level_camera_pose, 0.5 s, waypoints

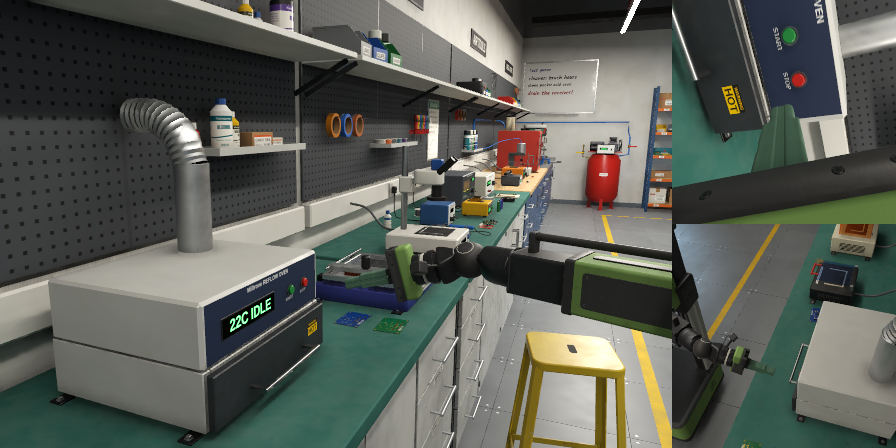R 34 334 1097, -91 28 31, -26 -96 11, 0. Camera 481, 0 18 98, 100 0 0
R509583524409528531474404511000

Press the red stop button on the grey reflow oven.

R500584524410529531473404512000
